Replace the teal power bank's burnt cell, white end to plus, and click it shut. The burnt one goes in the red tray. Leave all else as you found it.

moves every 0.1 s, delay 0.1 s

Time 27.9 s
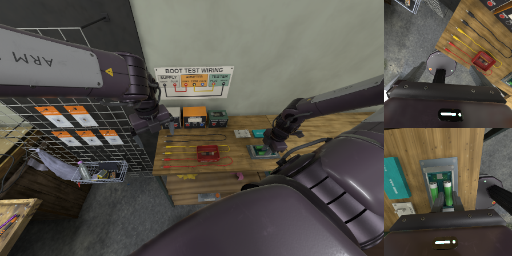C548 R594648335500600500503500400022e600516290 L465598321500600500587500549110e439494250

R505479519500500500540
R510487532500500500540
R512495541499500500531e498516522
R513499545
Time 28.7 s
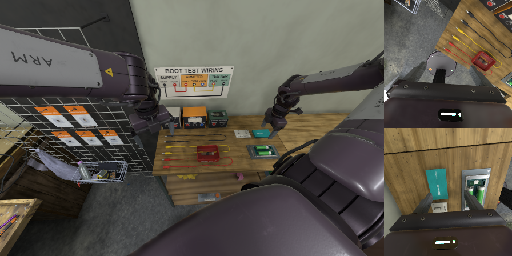C548 R603639363500600499503499400079e597524301 L465598321500600500587500549110e439494250

R502503507
R501501501
R500499499501500500500
hold
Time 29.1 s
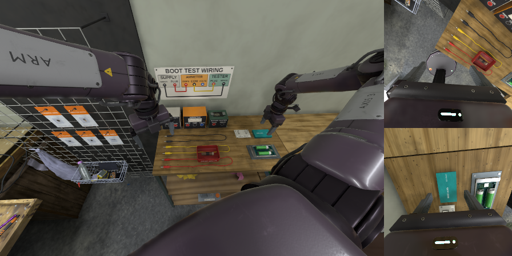C548 R605641368500600499503499400079e597528304 L465598321500600500587500549110e439494250

hold
hold
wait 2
R500498497
hold
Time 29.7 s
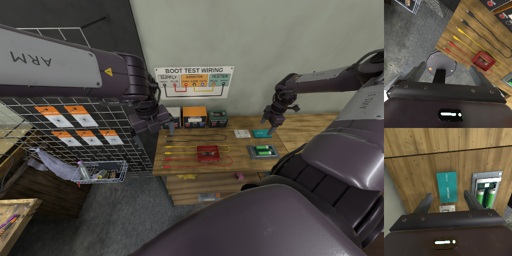C548 R605641369500600500503500400079e597528304 L465598321500600500587500549110e439494250

hold
hold
R500508498500500500489
R500517498
R500521498
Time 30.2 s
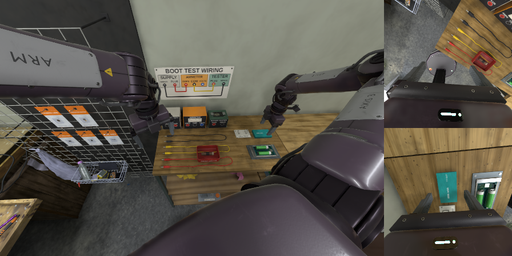C548 R605642369500600500503500400079e597529305 L465598321500600500587500549110e439494250

R500520499501501500500
R500517498
R499511498
R500504498
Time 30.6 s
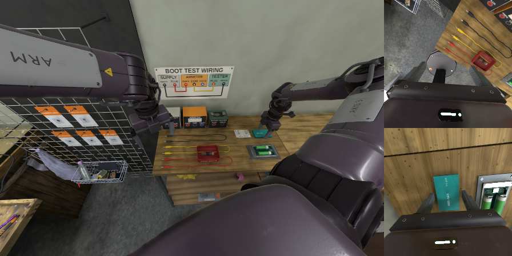C548 R605652368500600500502500400068e597536307 L465598321500600500587500549110e439494250

hold
hold
R499498497500500500475
hold
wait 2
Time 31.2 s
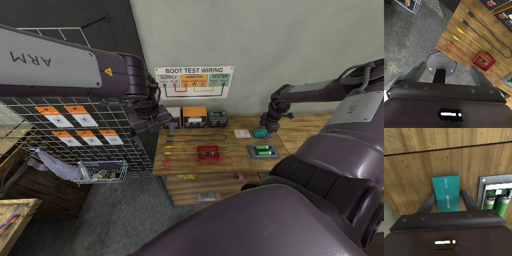C548 R605653369500600500502500400068e597537307 L465598321500600500587500549110e439494250

hold
hold
hold
hold
R500491498
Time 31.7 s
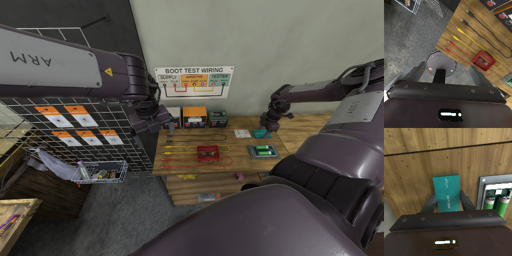C548 R605653369500600500502500400056e597537307 L465598321500600500587500549110e439494250

R500481498
R498472495
R497468489e499477491
R493474476e501473484
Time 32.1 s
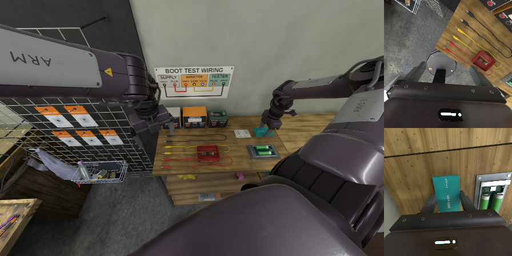C548 R605648368500600500502500400056e598532305 L465598321500600500587500549110e439494250

R490483464
R488491456
R487497454
R487503456
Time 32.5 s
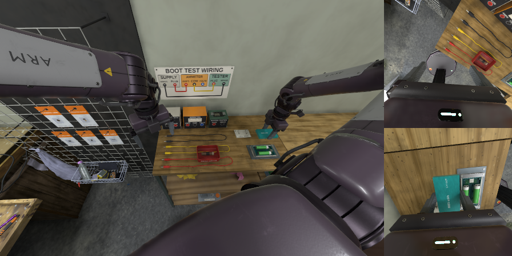C548 R601639355500600500502500400056e599519295 L465598321500600500587500549110e439494250

R489507462
R493512475
R496514488
R498511495
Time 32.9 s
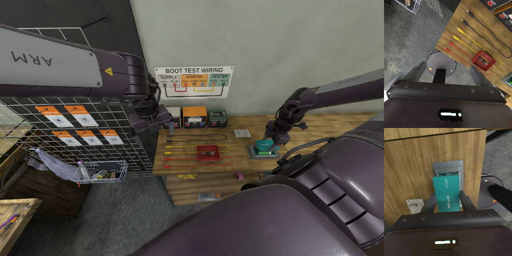C548 R596642340500600500502500400056e600515289 L465598321500600500587500549110e439494251

hold
hold
hold
R500503499
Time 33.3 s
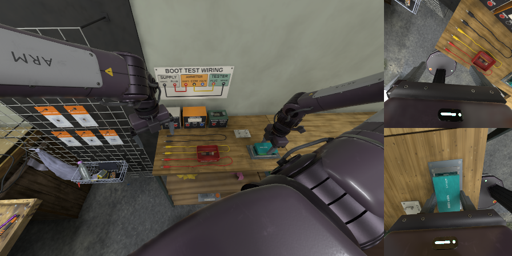C548 R595645338500600500502500400056e600516289 L465598321500600500587500549110e439494250

R500507500500499500500
R500508499
R500507499
R500507499
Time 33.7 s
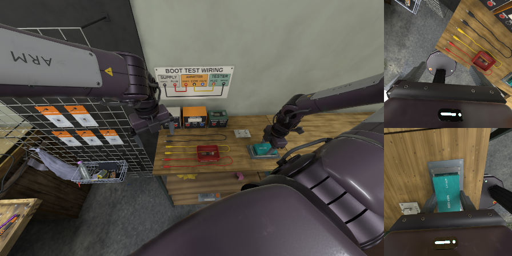C548 R595648339500600500503500400056e601519291 L465598321500600500587500549110e439494250

R500507499
R500508498
R500512498
R500513498
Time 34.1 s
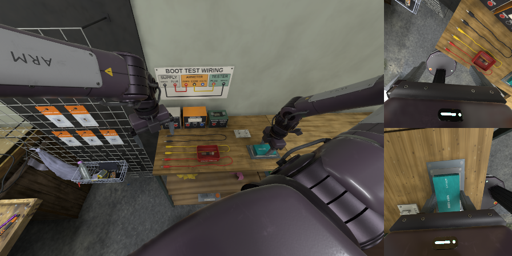C548 R596650339500600500502500400056e602521292 L465598321500600500587500549110e440494251

R500513498500500500500
hold
hold
hold
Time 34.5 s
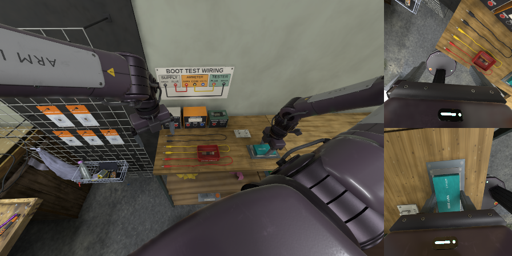C548 R596650340501600501502501400057e603522293 L466598322500600500587500549110e441495252

hold
R500506498
R500501498
R499499498
R499497498
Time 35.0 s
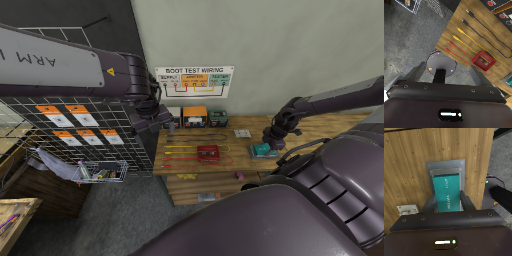C548 R596650339501600500502500400056e602521292 L466598321500600500587500549110e440495251

hold
R499496498
hold
hold
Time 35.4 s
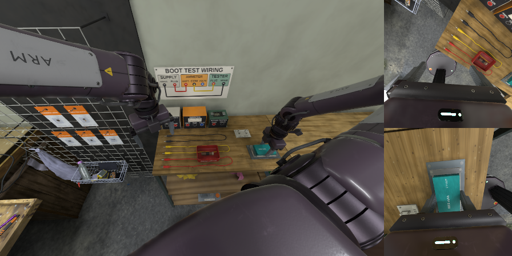C548 R595650338501600500502500400056e601520291 L465598321500600500587500549110e439494250

R499497498500500500516
hold
hold
hold
hold
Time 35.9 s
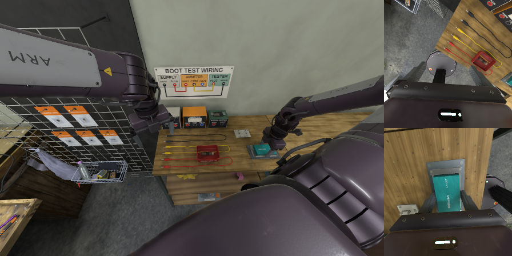C548 R595650338501600500502500400070e601520291 L465598321500600500587500549110e439494250

hold
R500495499
R500486499
R500475498500500500538
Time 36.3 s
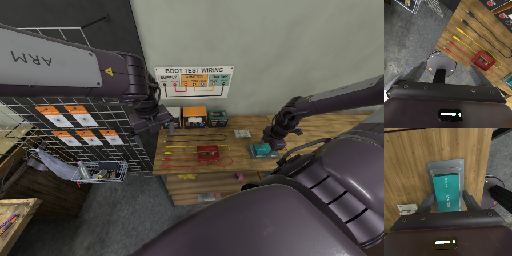C548 R595649338500600500502500400072e601519291 L465598321500600500587500549110e439494250

R499465497
R499459498e489474486
R499457499
R500462499
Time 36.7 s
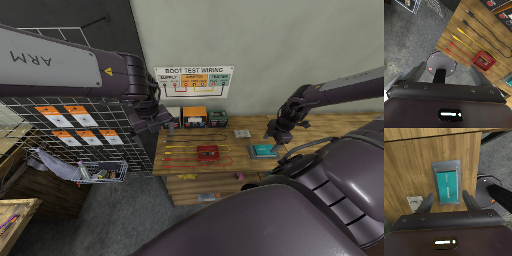C548 R595635338501600500502500400072e598509285 L465598321500600500587500549110e439494250

R500472499
R500484499
hold
hold
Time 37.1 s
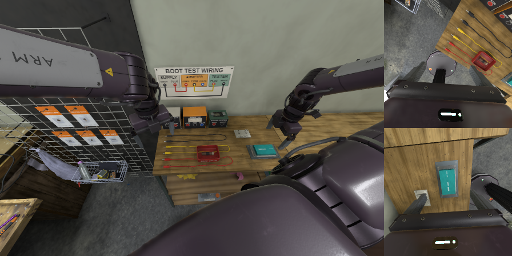C548 R596622339500600500502500400110e594503279 L465598321500600500587500549110e439494251

hold
hold
hold
hold
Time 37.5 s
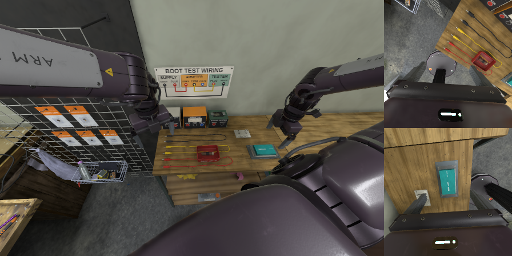C548 R596622339500600500502500400110e594503279 L465598321500600500587500549110e439494250

hold
hold
hold
hold
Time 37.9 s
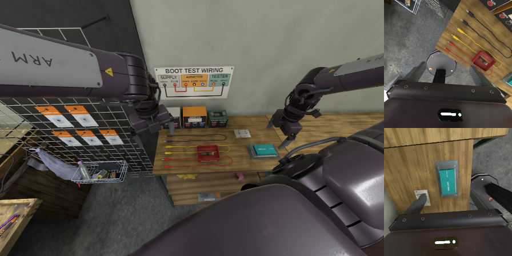C548 R596622339500600500502500400110e594503279 L465598321500600500587500549110e439494251

hold
hold
hold
hold
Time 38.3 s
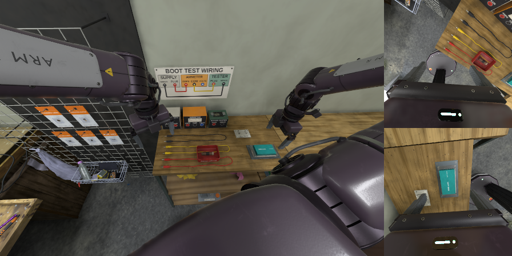C548 R596622339500600500502500400110e594503279 L465598321500600500587500549110e439494250

done
